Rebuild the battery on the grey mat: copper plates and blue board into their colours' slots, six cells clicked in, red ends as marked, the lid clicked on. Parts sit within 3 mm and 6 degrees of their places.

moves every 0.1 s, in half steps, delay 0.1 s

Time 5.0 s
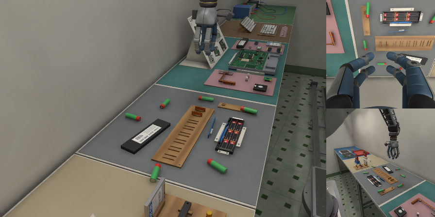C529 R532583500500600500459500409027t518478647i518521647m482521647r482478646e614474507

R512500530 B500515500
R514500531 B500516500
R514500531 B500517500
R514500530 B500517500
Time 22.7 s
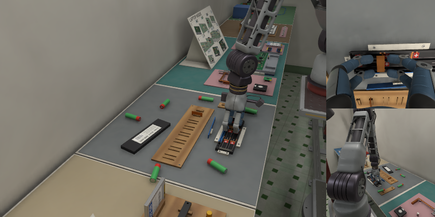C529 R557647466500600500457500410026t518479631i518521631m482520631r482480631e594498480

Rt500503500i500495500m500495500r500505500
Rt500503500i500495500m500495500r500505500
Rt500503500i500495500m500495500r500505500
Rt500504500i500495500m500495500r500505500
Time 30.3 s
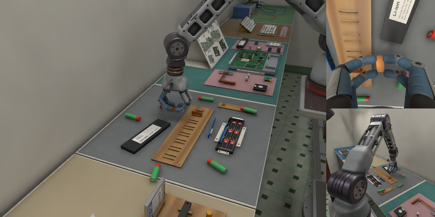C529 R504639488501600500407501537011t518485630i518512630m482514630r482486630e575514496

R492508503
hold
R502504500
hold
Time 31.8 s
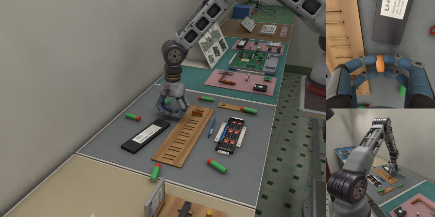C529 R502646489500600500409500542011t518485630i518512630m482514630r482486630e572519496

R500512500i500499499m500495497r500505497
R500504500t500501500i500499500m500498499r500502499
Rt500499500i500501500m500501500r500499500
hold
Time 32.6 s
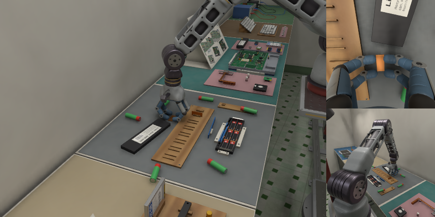C529 R502650489500600500409500542015t518483630i518514630m482515630r482485630e571521496

Ri500508500m500507500
hold
hold
hold
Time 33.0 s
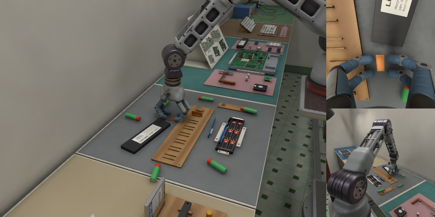C529 R502650489500600500409500542028t518478630i518522630m482522630r482478630e571521496

hold
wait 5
R500498500498500496500t500497500i500503500m500503500r500497500
R502496500495500492500t500493500i500507500m500506500r500493500
R504494500494500484500m500507500r500493500
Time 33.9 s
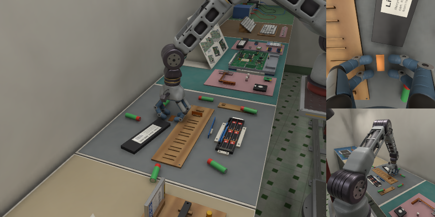C529 R502649489501600499409502542032t518476630i518524631m482524630r482476630e570522496

R506492495492500479500
R506492495490500477500i500502500
R506492497490500479500
R504496500492500485500
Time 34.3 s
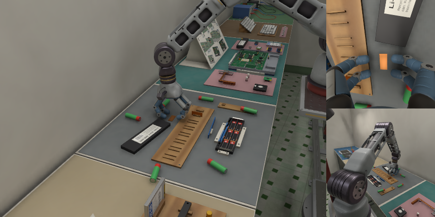C529 R504647488516598493410517541043t518470630i518529631m482530630r482470630e568525498

R502498500495500490500
R502498500
hold
hold
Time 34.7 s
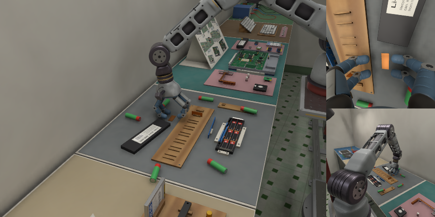C529 R505647488522597490412524540043t518470630i518530631m482530630r482470630e566529499

R502506498
R506510497
R512508495
R517502492
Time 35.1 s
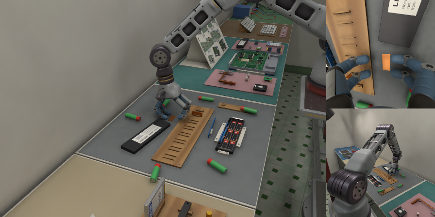C529 R505648487522597490412524540043t518470630i518530631m482530630r482470630e566529499

R523500490
R523500490
R523500490
R521502490
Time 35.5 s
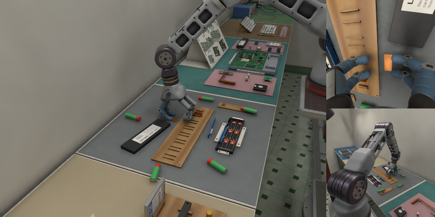C529 R510648485522597490412524540044t518470630i518530631m482530630r482470630e568526498

R517500492
R512500495
R508500495
hold
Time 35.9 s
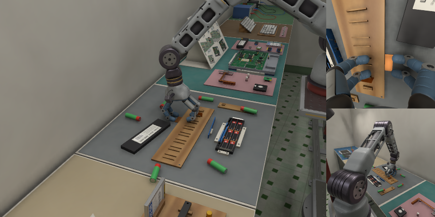C529 R513648484521597490412524540046t518470630i518532631m482532630r482470630e569523497

Rm500497500
R504502498i500497499
R504500498i500496499m500496500
R504498498
R504496498i500495499m500495499
R506494497i500494499m500494499
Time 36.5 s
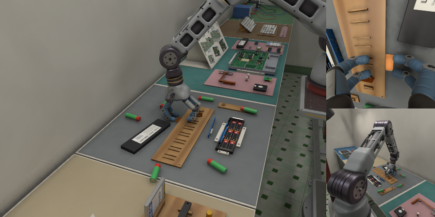C529 R513648484521597490412524541047t518470630i518533631m482533631r482470630e569523497

R506492497
R508492497i500493498m500493499
R510494495
R510498495i500494499
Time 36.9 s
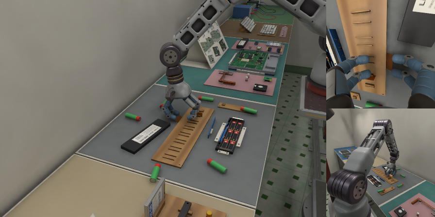C529 R513646483521597490412523540045t518470630i518531630m482531630r482470630e570521497

R510500495
R508500497i500499501
R506500497i500501501m500502502
R504500498i500503501m500503502
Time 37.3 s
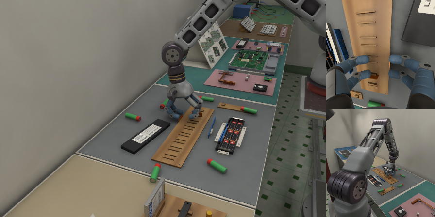C529 R515645483521597490412524540039t518470630i518525629m482525629r482470630e571520496

R502498498i500503501m500504502
R500496500i500504502m500504502
R500492500i500503501m500504502
R500488502i500502500m500504501
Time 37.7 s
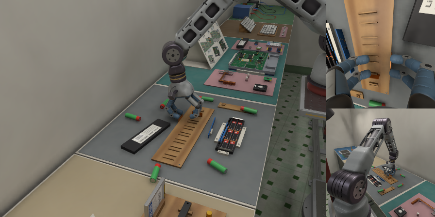C529 R516644482522597490412524540042t518470630i518528631m482528631r482470630e572519496

R498490500m500502499
R498496500m500500499
hold
hold
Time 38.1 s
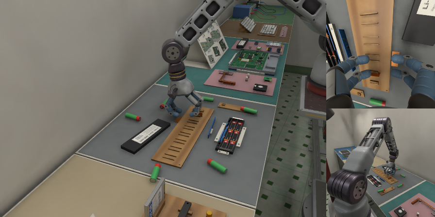C529 R516642482522597490412524540044t518470630i518530631m482530631r482470630e572519496

R494506503
R488512505
R483518508
R479522508
R480520506
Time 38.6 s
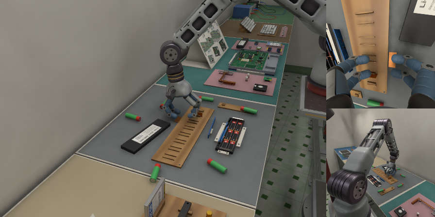C529 R513645483522597490412524540044t518470630i518530631m482530631r482470630e570521497

R488514503
R496508500
R502508498
R508506495
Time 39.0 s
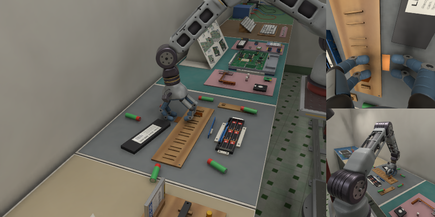C529 R511648484522597490412524540044t518470630i518530631m482530631r482470630e568525497

R512502495
R512502495
R510502495
R508502497500500498500
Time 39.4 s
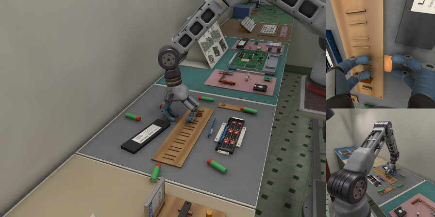C529 R512648483521597490412524540044t518470630i518530630m482530630r482470630e569524497

hold
R506502497i500498500m500498500
Ri500497500m500497500
hold
R504500500i500496500
R506496499i500495499m500495499
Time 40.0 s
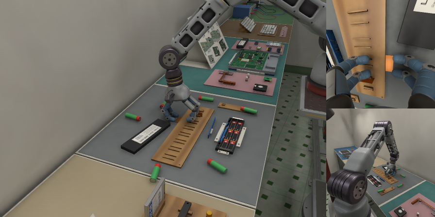C529 R513648483522597490412524540046t518470630i518533631m482532631r482470630e569524496

R506494497
R506492497i500494499m500494499
R508492497i500493499m500493499
R510494497
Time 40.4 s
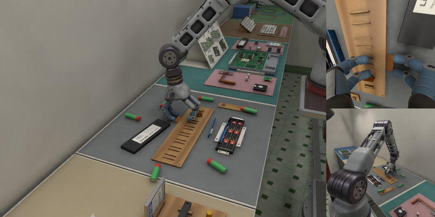C529 R513647483522597490412524540047t518470630i518533631m482533631r482470630e570523496

R512496495i500493498m500493498
R512500495i500494499
R510502497m500497500
R506502497i500500501m500500501
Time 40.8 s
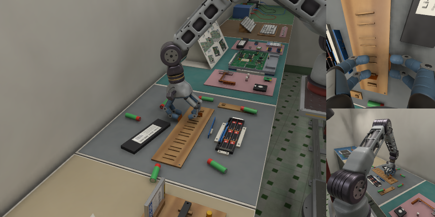C529 R515645482522597490412524540039t518470630i518526629m482525629r482470630e571521496

Ri500502502m500502502
Ri500503502m500503502
R502502500i500504502m500504502
Ri500505502m500505502
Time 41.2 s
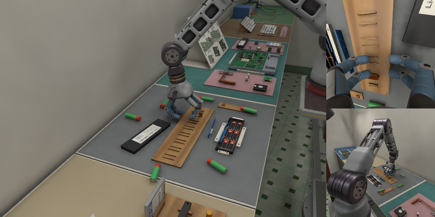C529 R515645482522597490412524540039t518470630i518525629m482525629r482470630e571520496

Ri500506502m500506502
Ri500506502m500506502
Ri500506502m500506502
hold
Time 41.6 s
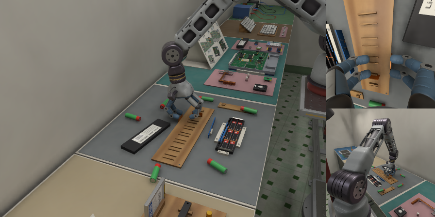C529 R515645482522597490412524540042t518470630i518528630m482528630r482470630e571520496

Ri500505503m500505503
hold
Ri500504503
hold
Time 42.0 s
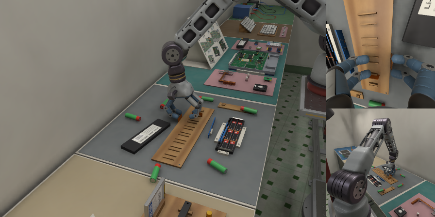C529 R515644482521597490412524540044t518470630i518531630m482531630r482470630e572520496

hold
Ri500502502
Rm500501502
R504508500
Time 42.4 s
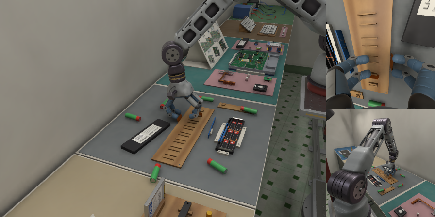C529 R515644482521597490412523540046t518470630i518532631m482532631r482470630e572520496

Ri500500501m500500501
Rm500499501
R508506497i500499501
R510506497m500498501
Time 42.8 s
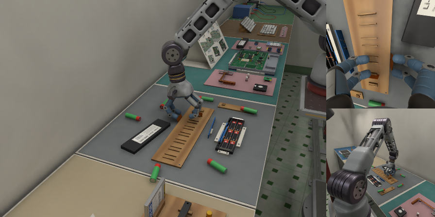C529 R515644482521597490412523540046t518470630i518532631m482532631r482470630e572520496

R510506497
R508506497i500501501
hold
R502504500
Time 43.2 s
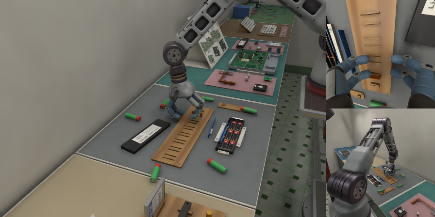C529 R517644481522597490412524540043t518470630i518529631m482529631r482470630e572519495

Rm500501500
Ri500500499
Rm500500499
hold
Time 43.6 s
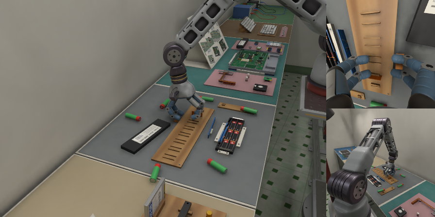C529 R517645481522597490412525540044t518470630i518530631m482530631r482470630e572519495

R496502502
R490504505
R483506508
R475510511
R471512513
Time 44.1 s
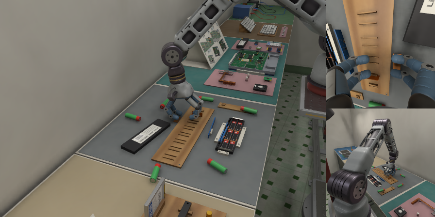C529 R515645482522597490412525540044t518470630i518530631m482530631r482470630e571521496

R475510512
R485508508
R496508500
R508508495
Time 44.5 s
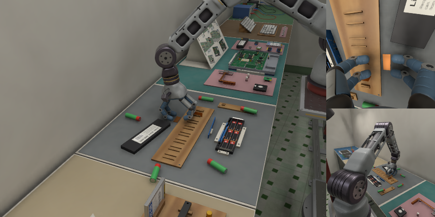C529 R510648485522597490412525540044t518470630i518530631m482530631r482470630e568525497

R513504493
R516502494500502500500
R514502495
R510502495500500500500
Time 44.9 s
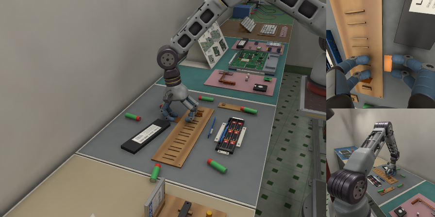C529 R512648484522597490412524541044t518470630i518530630m482530631r482470630e569524497

Ri500499500
R506502497i500498500
Ri500497500m500497500
hold
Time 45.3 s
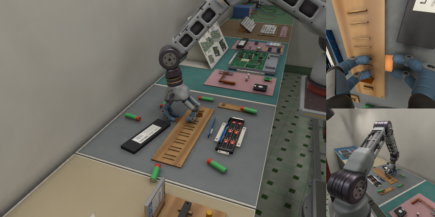C529 R513648483521597490412524541046t518470630i518532631m482532631r482470630e569523496

R504500498i500496499m500496499
R504498498i500495499m500495499
R504496498
R506492497i500494499m500494499
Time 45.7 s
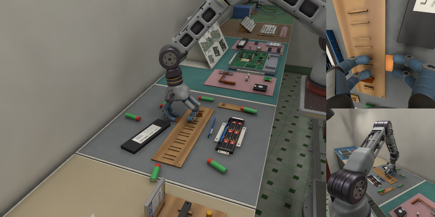C529 R513648483522597490412524541046t518470630i518533631m482533631r482470630e569523496

R506490497
R508492495i500493499m500493499
R510494495
R512494495i500494499m500494499
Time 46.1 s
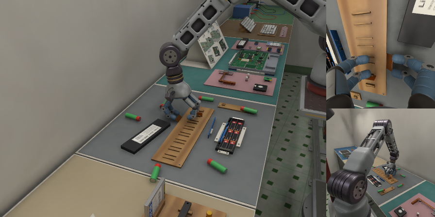C529 R513645483521597490412524541044t518470630i518530630m482530630r482470630e570522496

R512498495
R508498495m500499500
R506498497i500501500m500501500
R506498497i500503501m500503501
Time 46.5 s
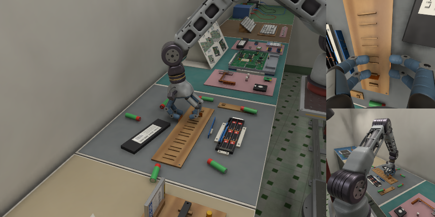C529 R515644482522597490412524541039t518470630i518525630m482525629r482470630e571520496

Ri500504501m500504501
Ri500504501
hold
Rm500502500
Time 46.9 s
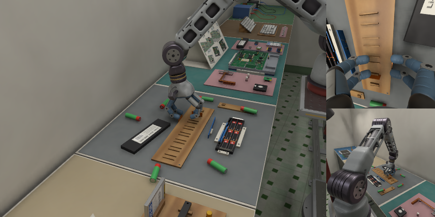C529 R516644482522597490412524541042t518470630i518528630m482529630r482470630e572519496

Ri500502501m500502501
Ri500502501
Ri500502501
hold
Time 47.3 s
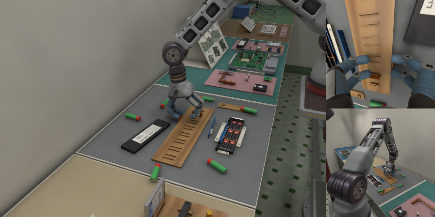C529 R516644482522597490412524541043t518470630i518530630m482530630r482470630e572519496

hold
R502502500
Ri500502501m500502501
R504500498
